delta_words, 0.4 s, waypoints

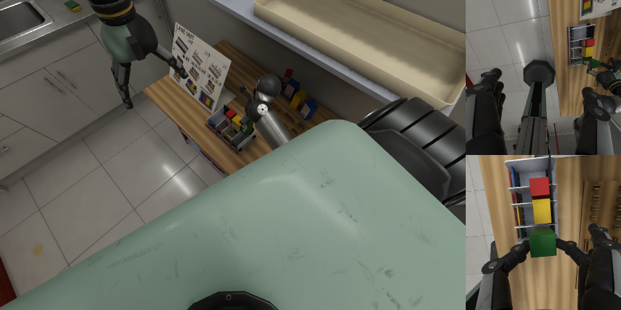R 71 631 455, -17 97 20, 71 -2 70, 35, tips 0 -28 144, 23 78 145, 0 25 146, -23 85 143. L -190 316 328, 0 100 0, 86 0 52, 126, tips 0 76 145, 23 -74 147, 0 -74 147, -23 -74 147. Base. Head -31 66. Camera 819, 0 91 40, 100 0 0

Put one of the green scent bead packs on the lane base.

R down 30 tipaway 1 close 14t500519493i500500500m500472489r500500500 L right 0 tipaway 0
